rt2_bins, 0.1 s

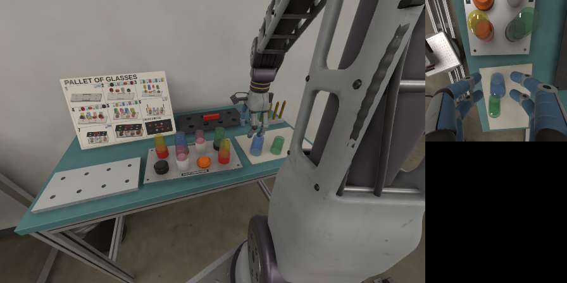R 640 -223 134, 1 1 -100, 95 -32 0, 50, tips 18 -33 146, 18 33 147, -18 33 147, -18 -33 146. Base. Camera 300 146 467, 66 -39 -64, -51 -86 0

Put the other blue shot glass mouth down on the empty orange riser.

0 126 120 122 128 128 128 153 128 128 128 128 128 128 128 128 128 128 128 128 128 128 128
